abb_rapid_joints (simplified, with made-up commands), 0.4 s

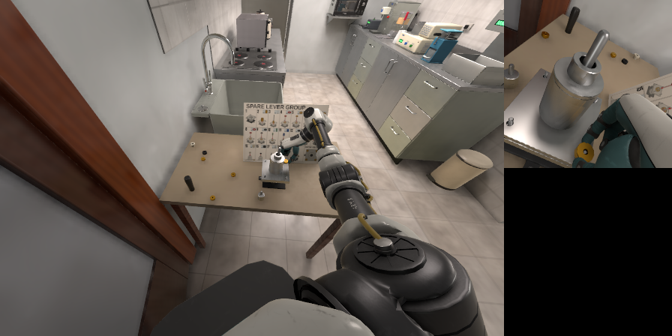R joints 44 41 52 71 -97 -67, 497 -468 95, -12 14 -98, 61 79 4, 7, tips 15 31 124, 15 63 125, 6 44 71, -10 40 63, -21 39 57. Torso joints 333. Base. Head -29 46. Camera 84 -44 672, 58 -33 -75, -48 -88 2
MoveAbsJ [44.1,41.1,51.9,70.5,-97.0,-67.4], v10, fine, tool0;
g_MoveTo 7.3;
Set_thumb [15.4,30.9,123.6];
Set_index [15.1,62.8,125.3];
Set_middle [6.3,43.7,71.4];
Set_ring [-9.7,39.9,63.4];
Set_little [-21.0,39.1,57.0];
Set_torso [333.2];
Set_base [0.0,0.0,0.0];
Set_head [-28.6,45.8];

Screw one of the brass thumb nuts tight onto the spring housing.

MoveAbsJ [35.5,44.5,62.7,75.4,-88.7,-54.5], v150, fine, tool0;
g_MoveTo 0.0;
Set_thumb [20.2,69.7,103.8];
Set_index [23.6,23.7,103.2];
Set_middle [6.3,43.8,66.5];
Set_ring [-9.7,39.9,58.5];
Set_little [-20.9,39.9,53.3];
